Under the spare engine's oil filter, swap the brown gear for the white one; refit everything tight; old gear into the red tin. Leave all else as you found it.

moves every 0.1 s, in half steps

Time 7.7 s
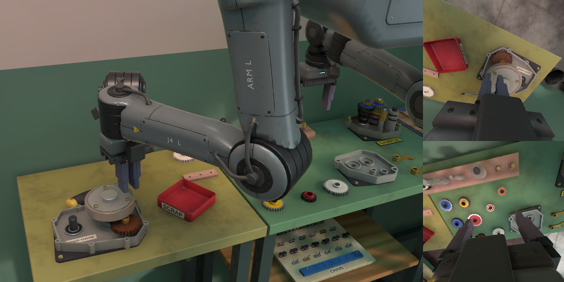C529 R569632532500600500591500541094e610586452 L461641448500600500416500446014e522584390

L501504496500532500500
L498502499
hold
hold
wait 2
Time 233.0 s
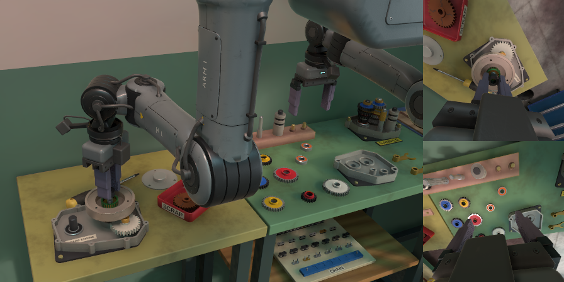C529 R569632532500600500591500541094e610586452 L450645448500600500460500408023e504585385

hold
hold
hold
L500506500500458500500
L501512498501422498500
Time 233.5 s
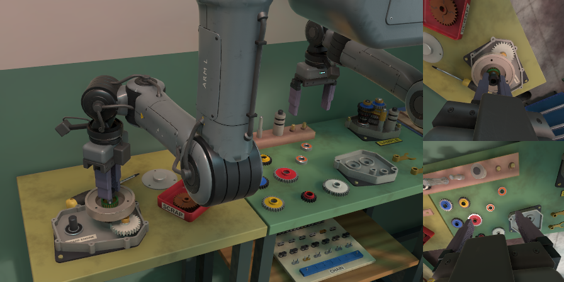C529 R569632532500600500591500541094e610586452 L450646448500600500472500404023e504585387

L502512501500442500500
L500512500
hold
hold
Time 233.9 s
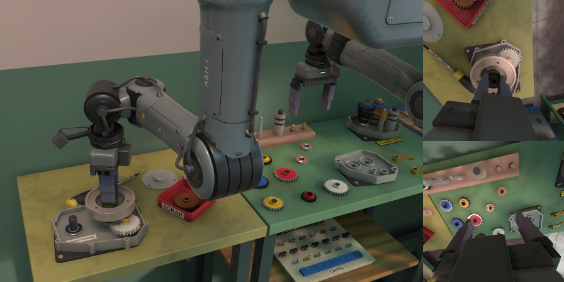C529 R569632532500600500591500541094e610586452 L450648448500600500498500400023e505586390

L498502499500546500500e508500503
L498502499500592500500
L498502499500608500500
L498502499500610500500
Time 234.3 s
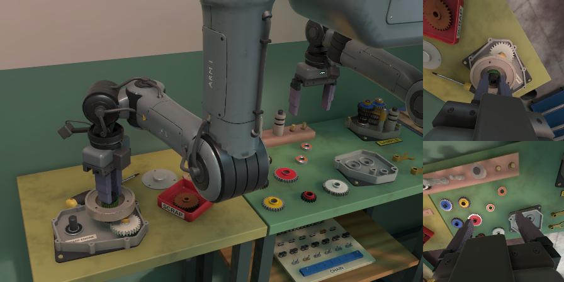C529 R569632532500600500591500541094e610585452 L450648448500600500447500415023e507585388

L498502499500612500500
L498502499500612500500
L498502499500612500500
L498502499500612500500
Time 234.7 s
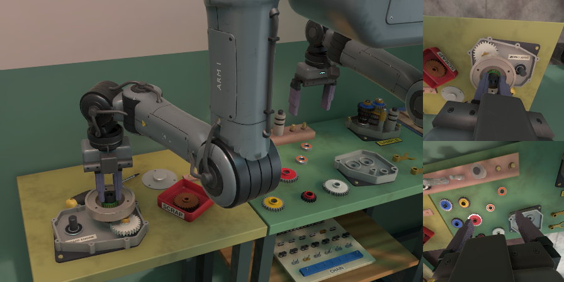C529 R569632532500600500591500541094e610585452 L450648448500600500402500482023e511585385

L498502499500612500500
L500502500500612500500
L500502500500612500500
L500502500500610500500
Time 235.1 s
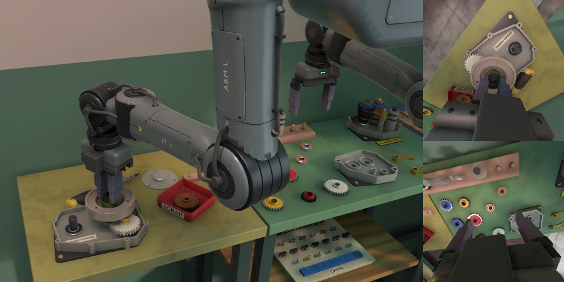C529 R569632532500600500591500541094e610585452 L450648448500600500420500560023e513584384

L500502500500610500500
L500502500500612500500
L500502500500612500500
L500502500500612500500
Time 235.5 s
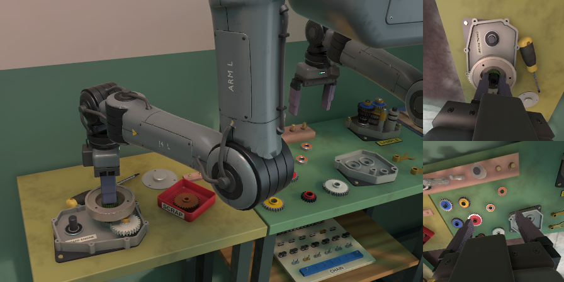C529 R569632532500600500591500541094e610585452 L450648448500600500490500600023e514584385

L500502500500612500500
L500502500500610500500
L500502500500610500500
L500502500500612500500
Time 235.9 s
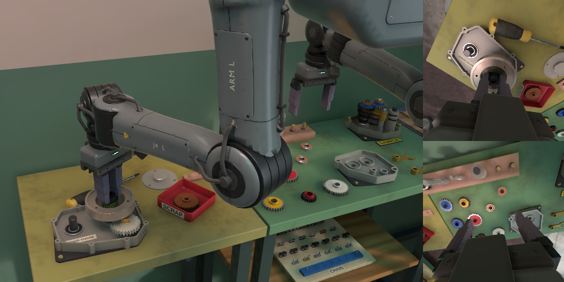C529 R569632532500600500591500541094e610585452 L450648449500600500566500575023e514585387

L500502500500612500500
L500502500500610500500
L501502498502610501500
L501502498502612501500e480504515
